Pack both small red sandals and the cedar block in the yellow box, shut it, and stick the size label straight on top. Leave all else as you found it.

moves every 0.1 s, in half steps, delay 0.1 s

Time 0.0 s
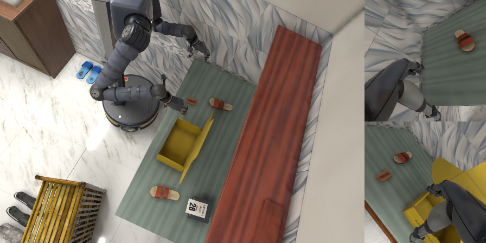C566 R547787383500600500600500495096t515488623i521606624m504606625r487607622l472604602e448765388 L585791476500600500400500504096t515512623i521394624m504394625r487393622l472396602e517786529

hold
B500500498
B500500494
B500500487
B500500480
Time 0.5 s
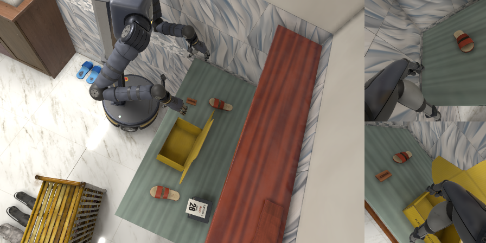C566 R546787382500600500600500494096t515488623i521606624m504606625r487607622l472604602e446765388 L585791474500600500400500506096t515512623i521394624m504394625r487393622l472396602e518786528

B500500473
R497500499 L499500498 B500500467
B500500461
B500500456
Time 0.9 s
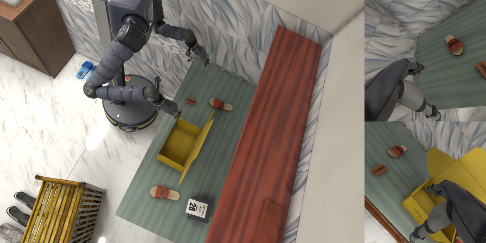C566 R535787376500600500599500484096t515488623i521606624m504606625r487607622l472604602e437765392 L583791464500600500401500516096t515512623i521394624m504394625r487393622l472396602e522786524

B500500450
B500500445
B500500440
B500500436
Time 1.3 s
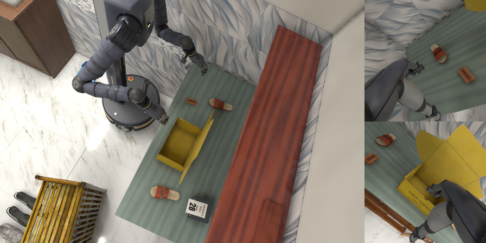C566 R516787368500600500595500468096t515488623i521606624m504606625r487607622l472604602e422765399 L578791446500600500405500531096t515512623i521394624m504394625r487393622l472396602e527786516

B500500432
R497500499 B500500428
L499500498 B500500424
B500500421
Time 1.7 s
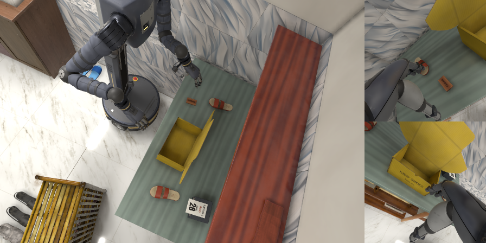C566 R489787362500600500586500449096t515488623i521606624m504606625r487607622l472604602e404765413 L567791425500600500414500551096t515512623i521394624m504394625r487393622l472396602e532786504

B500500419
B500500417
B500500416
B500500415
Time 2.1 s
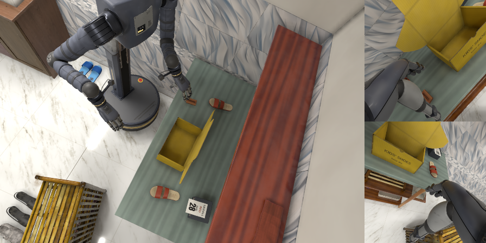C566 R458787362500600500571500429096t515488623i521606624m504606625r487607622l472604602e388765433 L549791404500600500429500571096t515512623i521394624m504394625r487393622l472396602e534786489

B500500415
B500500414
B500500415
B500500416
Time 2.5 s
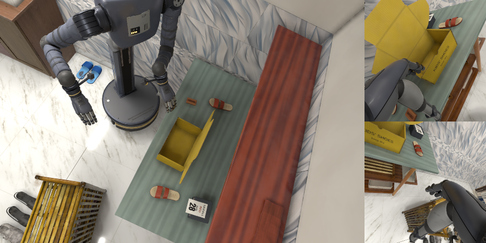C566 R427787371500600500550500413096t515488623i521606624m504606625r487607622l472604602e377765457 L525791388500600500450500586096t515512623i521394624m504394625r487393622l472396602e533786474

B500500418
B500500420
B500500423
B500500426
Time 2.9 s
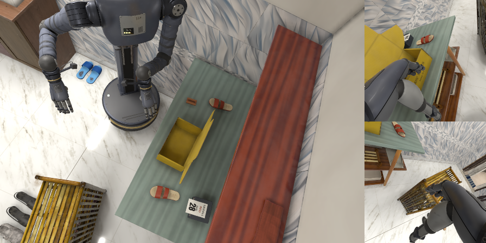C566 R400787386500600500528500404096t515488623i521606624m504606625r487607622l472604602e373765482 L500791379500600500472500596096t515512623i521394624m504394625r487393622l472396602e528786461

B500500429
B500500433
B500500438
R502498499 L503500501 B500500443
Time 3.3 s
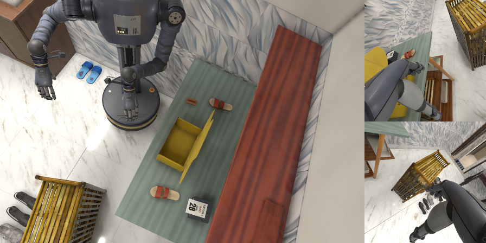C566 R381787404500600500508500400096t515488623i521606624m504606625r487607622l472604602e374765503 L478791377500600500492500600096t515512623i521394624m504394625r487393622l472396602e522786451

B500500448
B500500453
R502500499 B500500459
B500500465
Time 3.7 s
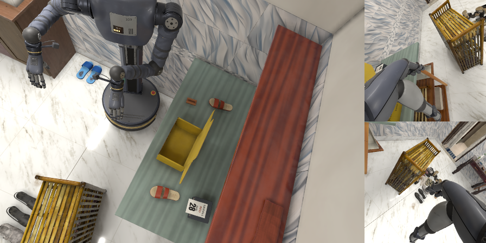C566 R370787418500600500493500400096t515488623i521606624m504606625r487607622l472604602e377765517 L462791378500600500507500600096t515512623i521394624m504394625r487393622l472396602e516786444

B500500471
B500500477
B500500484
R501500497 L504500500 B500500490
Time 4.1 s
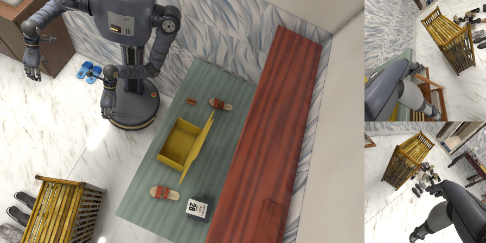C566 R366787426500600500486500401096t515488623i521606624m504606625r487607622l472604602e380765524 L454791379500600500514500599096t515512623i521394624m504394625r487393622l472396602e513786442

B501500496
L502500499 B506500500
B516500501
B528500500
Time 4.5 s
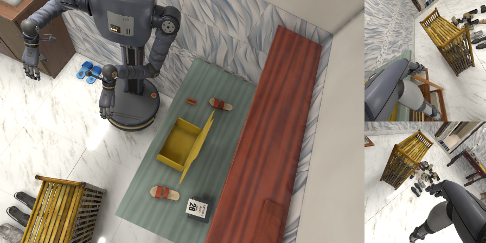C566 R365787424500600499485499401096t515488623i521606624m504606625r487607622l472604602e379765521 L453790377500600500515500599096t515512623i521394624m504394625r487393622l472396602e513786438

B538500500
B547500500
B555500500
B561500500
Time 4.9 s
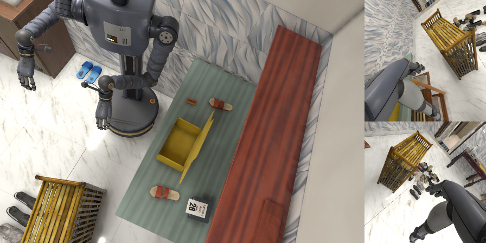C566 R362787404500600500485500401096t515488623i521606624m504606625r487607622l472604602e377765502 L450791357500600500515500599096t515512623i521394624m504394625r487393622l472396602e510786419

B564500500
B566500500
B567500500
B565500500
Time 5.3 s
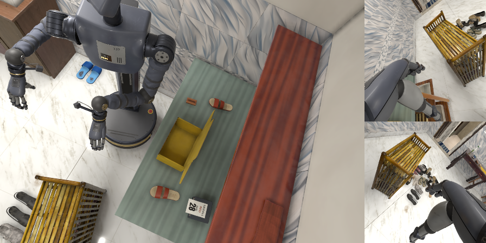C566 R358787376500600500485500401096t515488623i521606624m504606625r487607622l472604602e372765474 L446791328500600500515500599096t515512623i521394624m504394625r487393622l472396602e506786391

B562500500
B556500500
R502498504 B549500500
B541500500
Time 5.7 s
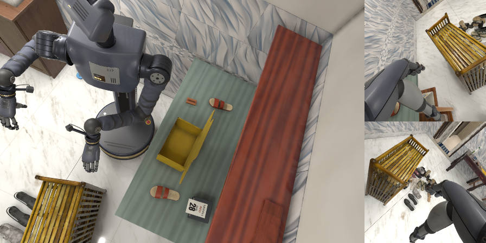C566 R354787351500600500485500401096t515488623i521606624m504606625r487607622l472604602e369765449 L443791303500600500515500599096t515512623i521394624m504394625r487393622l472396602e502786367

B531500500
B520500500
B509500500
B502500503
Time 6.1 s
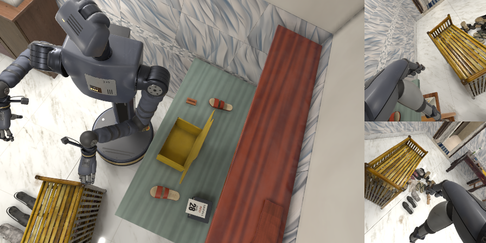C566 R353787341500600500485500401096t515488623i521606624m504606625r487607622l472604602e367765440 L441791294500600501515499599096t515512623i521394624m504394625r487393622l472396602e501786357

L501496506 B499500510
B500500520
B500500530
L502502495 B500500538
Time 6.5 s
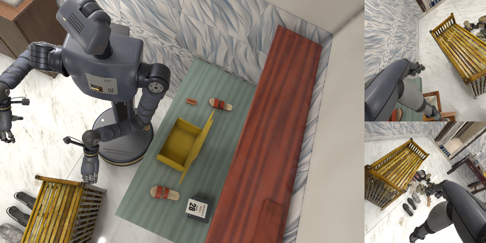C566 R356787336500600500491500400096t515488623i521606624m504606625r487607622l472604602e366765435 L447791294500600500509500600096t515512623i521394624m504394625r487393622l472396602e503786359

R503500497 B500500546
B500500553
L503500503 B500500559
R502500499 B500500565
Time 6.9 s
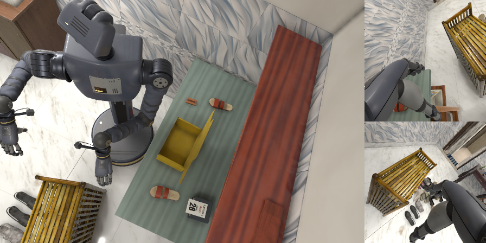C566 R368787320500600500506500400096t515488623i521606624m504606625r487607622l472604602e362765419 L464791293500600500494500600096t515512623i521394624m504394625r487393622l472396602e509786366

B500500570
R501500497 B500500575
B500500578
B500500581
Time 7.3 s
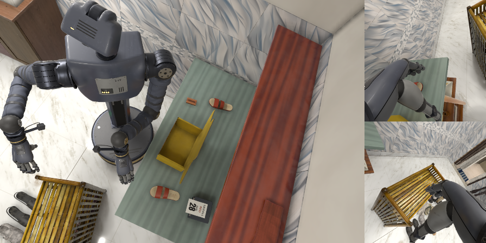C566 R389787301500600500528500404096t515488623i521606624m504606625r487607622l472604602e360765396 L489791295500600500472500596096t515512623i521394624m504394625r487393622l472396602e517786377

B500500582
B500500582
B500500582
B500500581
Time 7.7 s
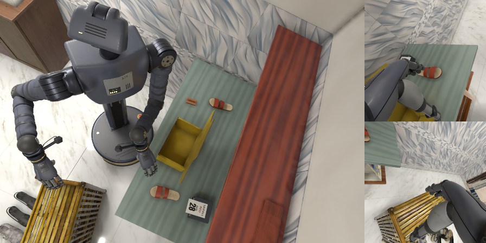C566 R416787286500600500551500414096t515488623i521606624m504606625r487607622l472604602e365765371 L514791305500600500449500586096t515512623i521394624m504394625r487393622l472396602e521786391

B500500578
B500500574
B500500570
B500500565
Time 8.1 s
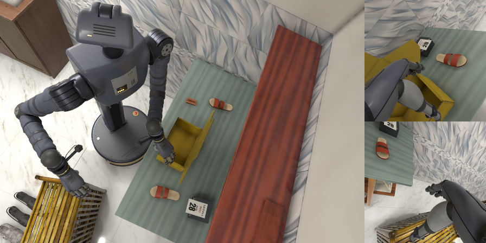C566 R443787278500600500569500427096t515488623i521606624m504606625r487607622l472604602e375765350 L535791319500600500431500572096t515512623i521394624m504394625r487393622l472396602e522786404

B500500559
B500500552
R498500501 B500500544
B500500536
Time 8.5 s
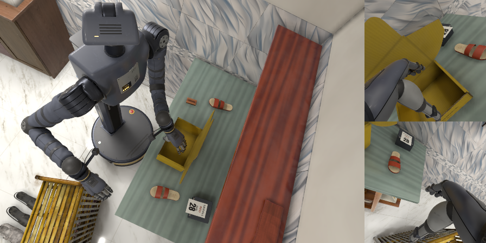C566 R464787277500600500580500439096t515488623i521606624m504606625r487607622l472604602e384765336 L547791332500600500420500560096t515512623i521394624m504394625r487393622l472396602e521786414

B500500527
L499500498 B500500519
R497500499 B500500510
L497498499
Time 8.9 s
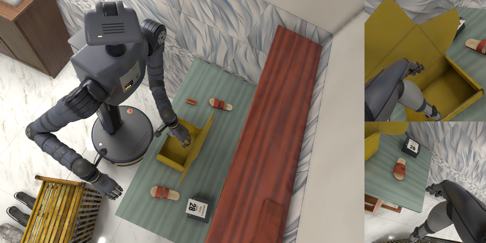C566 R471787277500600500583500445096t515488623i521606624m504606625r487607622l472604602e389765332 L552791337500600500417500555096t515512623i521394624m504394625r487393622l472396602e520786417

R498500501 L497498499
hold
hold
hold
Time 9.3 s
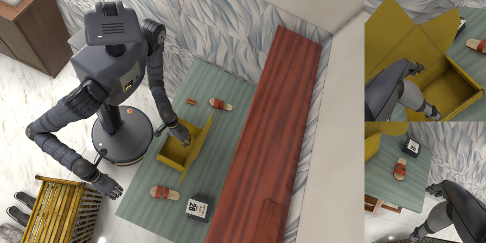C566 R471787277500600500583500445096t515488623i521606624m504606625r487607622l472604602e388765332 L551791337500600500417500555096t515512623i521394624m504394625r487393622l472396602e520786417

R508500499500494500500t500504501i500496501m500496500r500496500l500497502 L510492517499506498500t500496501i500504501m500504500r500504500l500503502e525500517
R516500497500488500500m500495500r500495500 L521484537499512498500m500505500r500505500e550500539
R529498496500478500500i500494501m500495500r500495500l500497502 L536476563501518497500i500506501m500505500r500505500l500503502e562500560
R539498494500470500500t500506500i500494500m500495500r500495500l500496502 L549468581500524496500t500494500i500505500m500505500r500505500l500504502e583492584
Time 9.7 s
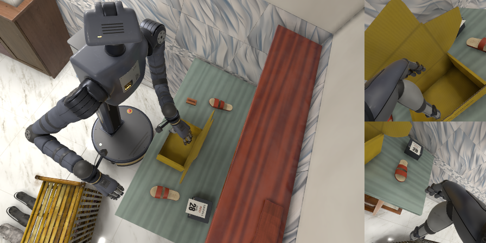C566 R474787276500600500588500452095t515492624i521601625m504602625r488602622l472601604e389764327 L556788344502600500422501562095t515508624i521399625m504398625r488398622l472399604e529786425

R544498491500466500500t500505500m500495500r500495500 L553462590499526494500t500497501i500501500m500501500r500505500e602476603
R546498491500462500500t500512502i500496501m500497500l500497501 L554460592499528494500t500487502i500505501m500503500e587470608
R548498490500460500500t500501500i500501500m500498500l501500500 L554464592500528496500t500498500i500501500e557470604
R548498490500462500500i500501500l501500500 L554466592501528497500t500489501i500506501m500504500
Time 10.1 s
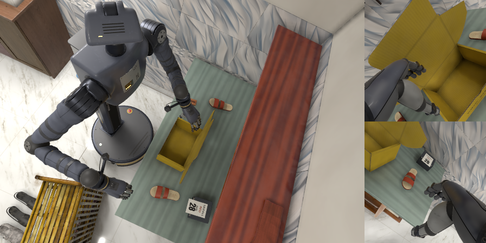C566 R484787274500600500598500479081t515501625i521596626m504597625r488597622l472598606e393760312 L568780364506600499436505577081t515499626i521404626m504402625r488403622l472402606e546781447

R548498490499462498500l500499501 L559472590502530499500t500480500i500511501m500506500
R548498490499462498500l500499501 L567482586503532501500t500504499i500499499m500501500
R549498492500462500500 L572488584504534505500i500495499
R549498492500462500500 L576492582505534507500m500497500
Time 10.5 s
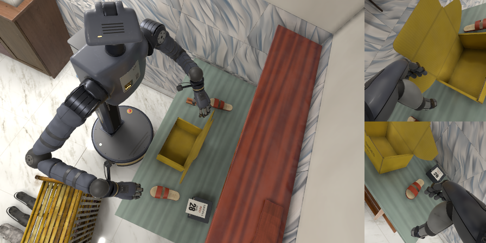C566 R495786272500600500600500507085t515497624i521597626m504597625r488597622l472597606e400756298 L582775383506600499456503590077t515497625i521406626m504405625r488403622l472402606e553771470

R550498489502462499500 L578492582505534507500e515448570
R547498488502462499500 L577492580505536507500e514454553
R547498488499460498500 L577498575504536505500e518458536
R548500490499460498500 L583504568502534504500
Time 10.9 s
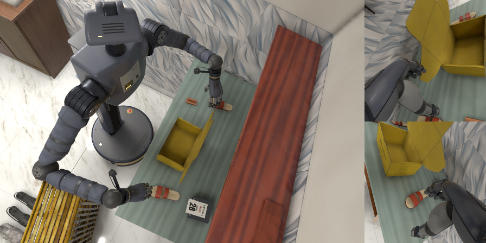C566 R505786270500600500593500536085t515497624i521597626m504597625r488597622l472597606e412753286 L598774400502600502481498598085t515503624i521403626m504403625r488403622l472402606e557760482

R549500492500462500500 L591516558501532502500
R551498491500462500500 L596526549501530502500
R550498489500462500500 L597532542501530502500
R550498489500462500500 L601532541498530501500
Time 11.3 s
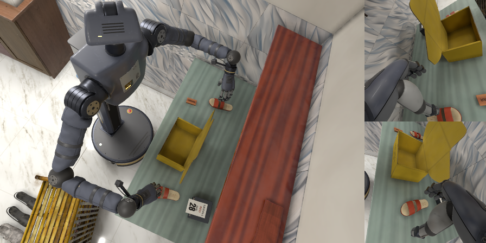C566 R516786268500600500579500562085t515497624i521597626m504597625r488597622l472597606e429754280 L619778411500600502504498600085t515503624i521403626m504403625r488403622l472402606e564754480

R548498490500462500500 L601532541498530501500
R549498492500462500500 L595530541500528500500
R549498492500462500500 L574524533499522498500
R548498490499462498500 L551518521499516498500
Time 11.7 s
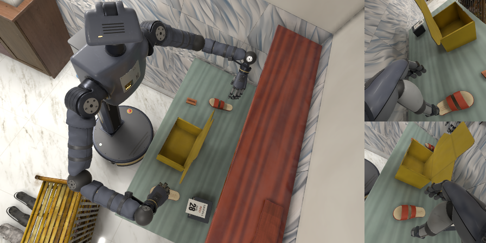C566 R527786266499600500558500582085t515497624i521597626m504597625r488597622l472597606e447753277 L638784419499600500524501597085t515503624i521403626m504403625r488403622l472402606e575748468

R546498491499462498500 L525510513
R546498491500462500500
R544498491500464500500
R540498491500466500500
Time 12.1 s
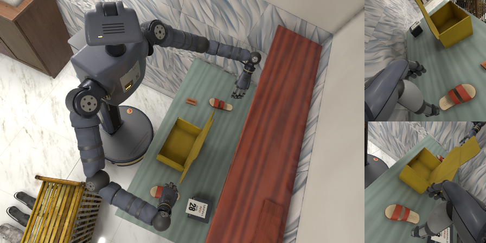C566 R537785263500600500532500595085t515497624i521597626m504597625r488597622l472597606e466748277 L642785421500600500527500596085t515503624i521403626m504403625r488403622l472402606e578746465

R532500493500474500500
R520500496500484500500
R508500499
R502498499497498499500
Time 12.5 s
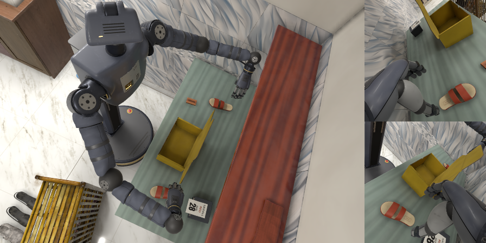C566 R542785262500600501519499598085t515497624i521597626m504597625r488597622l472597606e475744278 L642786421500600500527500596085t515503624i521403626m504403625r488403622l472402606e578746465

hold
hold
R500502500
R500506500e501508502 L500506500e501508497
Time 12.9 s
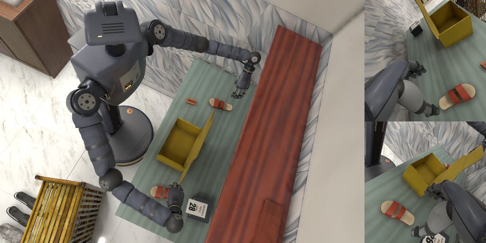C566 R542785262500600500519500598085t515497624i521597626m504597625r488597622l472597606e475744278 L642786421500600500527500596085t515503624i521403626m504403625r488403622l472402606e578746465

R498516501e501518502 L500516500e501518497
R498530501e500530500 L500530500e501530497
R500540500e500536500 L500540500e502538499
R502548499e501540502 L500548500e500542500
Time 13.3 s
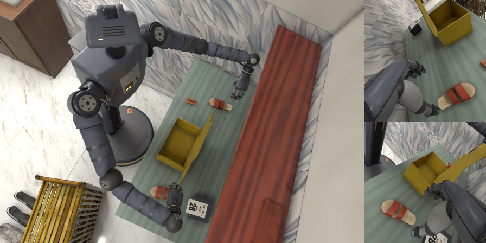C566 R541791262500600500519500598085t515497624i521597626m504597625r488597622l472597606e475750278 L642792421500600500527500596085t515503624i521403626m504403625r488403622l472402606e578752464

R500546500e501540502 L500548500e500540500
R500540500e500538500 L500540500e502538499
R500536500e502538499 L500534500e502538499
R498538501e500540500 L500536500e502540499
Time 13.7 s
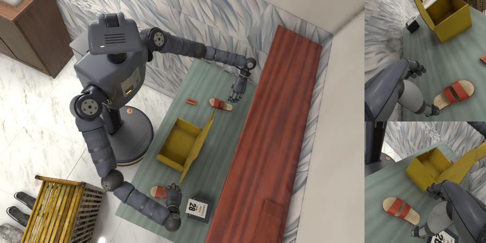C566 R542801262500600500519500598085t515497624i521597626m504597625r488597622l472597606e475759278 L642801421500600500527500596085t515503624i521403626m504403625r488403622l472402606e578760464

R498538501e500540500 L499538498e500538500
R500536500e500536500 L499536498e500538500
R500538500e502536499 L500538500e500538500
R500536500e502538499 L498538501e500538500
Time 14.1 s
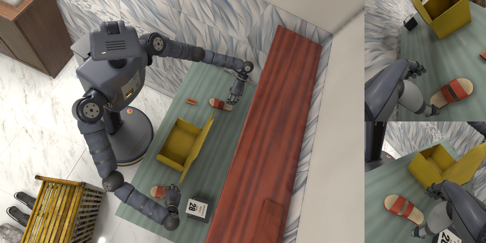C566 R542809262500600500519500598085t515497624i521597626m504597625r488597622l472597606e475767278 L642810421500600500527500596085t515503624i521403626m504403625r488403622l472402606e577769464

R500534500e500538500 L498536501e501538502
R500536500e500538500 L500534500e503538501
R500540500e500540500 L500540500e502538499
R500540500e500538500 L500540500e502538499
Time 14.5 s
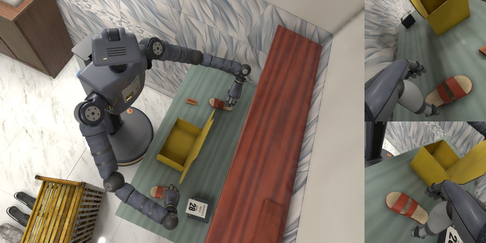C566 R542818262500600500519500598085t515497624i521597626m504597625r488597622l472597606e475775278 L642818421500600500527500596085t515503624i521403626m504403625r488403622l472402606e577777464

R500538500e500538500 L500538500e500538500
R500536500e500538500 L500536500e502538499
R498538501e500538500 L500536500e500538500
R498534501e499536498 L500532500e500536500
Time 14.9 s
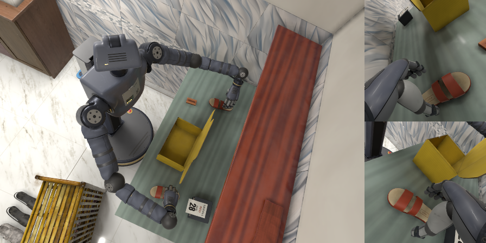C566 R542826262500600500519500598085t515497624i521597626m504597625r488597622l472597606e475784278 L642826421500600500527500596085t515503624i521403626m504403625r488403622l472402606e578785464

R500524500e501532497 L500524500e503534501
Re501518497 Le503520501
hold
hold
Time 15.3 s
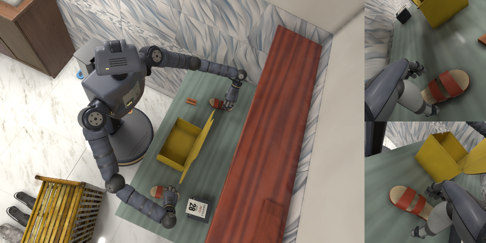C566 R542829262500600500519500598085t515497624i521597626m504597625r488597622l472597606e475788278 L642829421500600500527500596085t515503624i521403626m504403625r488403622l472402606e578790464

L498502501
hold
hold
R501508508 L500508500
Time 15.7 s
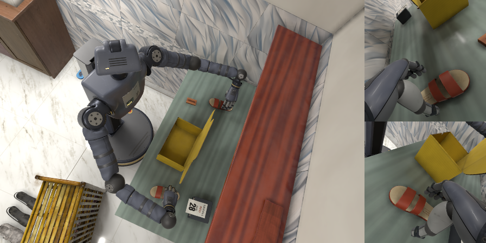C566 R542829262500600500519500598085t515497624i521597626m504597625r488597622l472597606e475788278 L642829421500600500527500596085t515503624i521403626m504403625r488403622l472402606e578790464

R505516515 L498514501
R507528521 L496526502
R509538525503500501500 L496538502
R505546522 L497544499
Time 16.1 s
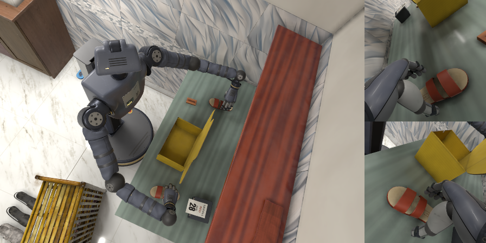C566 R543835267500600500519500598085t515497624i521597626m504597625r488597622l472597606e475791280 L641835421500600500527500596085t515503624i521403626m504403625r488403622l472402606e577792464

R504544514 L497544499
R500534504 L496536500
R500524500 L498524501
R500512500 L498512501
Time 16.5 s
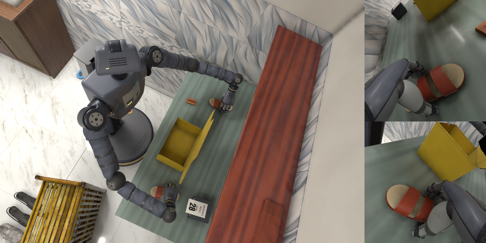C566 R543842268499600501519499598085t515497624i521597626m504597625r488597622l472597606e476794282 L641842421500600500527500596085t515503624i521403626m504403625r488403622l472402606e576794463

hold
L500500500
hold
Rt500503500i500498500m500497500r500498500 Lt500498500i500502500m500503500r500503500l500499500
Rt500506500i500496500m500495500r500495500l500498501 Lt500495500i500504500m500505500r500505500l500501500
Ri500496500m500495500 Li500504500m500505500r500505500l501502501
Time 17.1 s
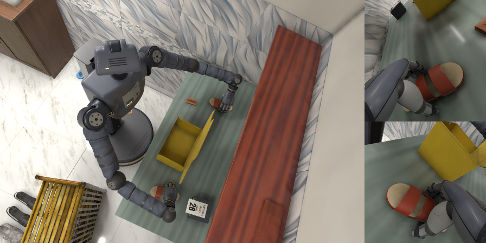C566 R544843268500600501519499598082t515499624i521596626m504595625r488596622l472597606e476794282 L641843421500600500527500596082t515502624i521405626m504405625r488404622l472401605e576794463

Rt500505500i500496500m500495500r500495500l500498501 Lt500496500i500504500m500505500r500505500l501505502
Rt500505500i500496500m500495500r500495500l500496501 Lt500496500i500504500m500505500r500505500l500505502
Rt500505500i500496500m500495500r500495500l500496502 Lt500496500i500504500m500505500r500505500l500504502
Rt500505500i500496500m500495500r500495500l500498501 Lt500496500i500504500m500505500r500505500l500505502
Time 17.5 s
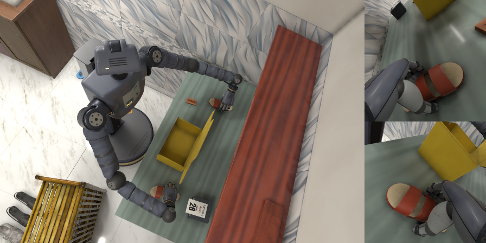C566 R544843268500600501519499598069t515505624i521590626m504589625r488589622l472593608e476794282 L641843421500600500527500596071t515496625i521410626m504411625r488411622l473408608e576794463

Rt500505500i500496500m500495500r500495500l500492501 Lt500496500i500504500m500505500r500505500l500506501
Rt500505500i500496500m500495500r500495500 Lt500496500i500504500m500505500r500505500
Rt499500500i500496500m500495500r500495500 Lt500496500i500504500m500505500r500505500l500503500
Rt500503500i500499500m500499500l500497500 Lt500501500i500504500m500505500r500505500l500503500
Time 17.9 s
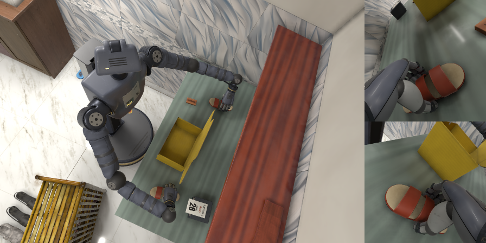C566 R544843268500600501519499598061t515509624i521586626m504584625r488583622l472585609e476794282 L641843421500600500527500596062t516492624i521414626m504417625r488417622l473414610e576794463

Rt500513499i500496500m500498499 Lt500494500i500502500m500501500r500502500l500504500
Rt501523498i500492500m500497499 Lt500484499i500506500m500502499r500501500
Rt501524497i500489500m500494499 Lt501474497i500509499m500504499
Rt502523497i500486499m500491499r500499500l500499500 Li500511499m500506499
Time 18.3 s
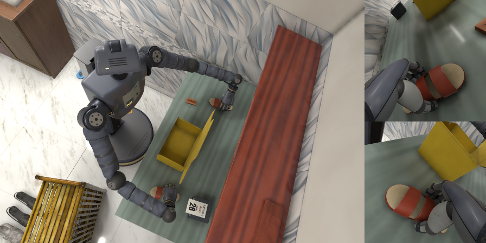C566 R544843268500600501519499598057t515513624i521586626m504584625r488581622l472583609e476794282 L641843421500600500527500596059t515490624i521415626m504417625r488420622l473419610e576794463

Ri500485499m500490499r500496500l500498500 Lt501477497i500515499m500510499r500503500l500502500
Rm500490499r500497500l500498500 Li500516499m500511499r500504500l500503500
Rt501521496 Lm500511498l500503500
Lt501478496
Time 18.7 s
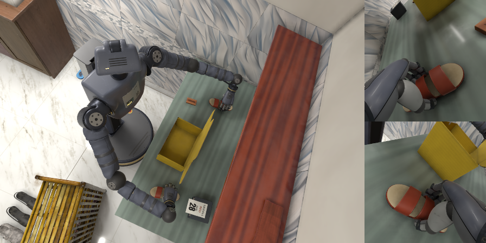C566 R544843268500600501519499598053t516515624i521584626m504582625r488579622l472580609e476794282 L641843421500600500527500596053t515487624i521418626m504420625r488423622l473422609e576794463

hold
R500492500 L500490500
R500482500 L500480500r500503500
R496468502500502500500 L496464495500496500500
R491458504499506503500 L491450489500494500500
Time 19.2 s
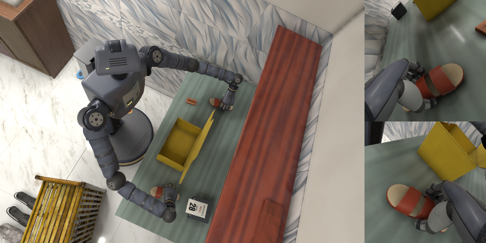C566 R544840268500600501519499598053t516515624i521584626m504582625r488579622l472580609e475793281 L641840421500600500527500596053t516486624i521418626m504420625r488424622l473422609e576794464

R487460506499506503500 L489450485497494499500
R487472506501506502500e479496487 L488462483497494499500
R492486506e484496489 L493480488
R496494502501502502500
